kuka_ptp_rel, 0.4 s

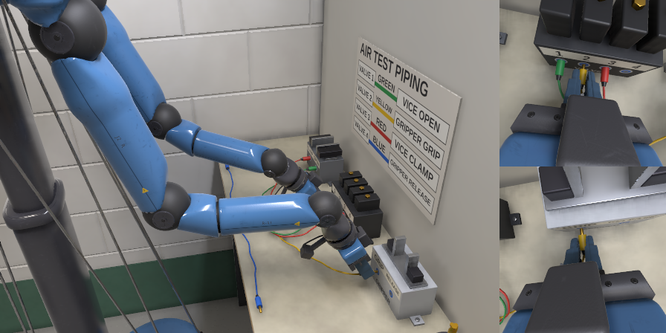R joints 13 10 80 5 -62 -11, 594 -320 53, 49 -4 -87, -7 -100 0, 13. L joints -33 20 59 -27 -41 39, 626 -57 53, 70 -9 -71, -14 -99 0, 12. Torso joints 830. Base. Camera 167 -953 770, 22 83 -51, 96 -28 -5

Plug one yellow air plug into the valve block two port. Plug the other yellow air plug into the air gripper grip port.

R: PTP_REL {A1 -0.24, A2 3.60, A3 -5.38, A4 -0.07, A5 1.57, A6 0.12}
R: GRIP(0.3)
L: PTP_REL {A1 0.99, A2 4.10, A3 -6.77, A4 -0.44, A5 2.64, A6 0.40}
L: GRIP(0.2)
SET_base({forward -0.8, left 0.1, turn_left -0.04})
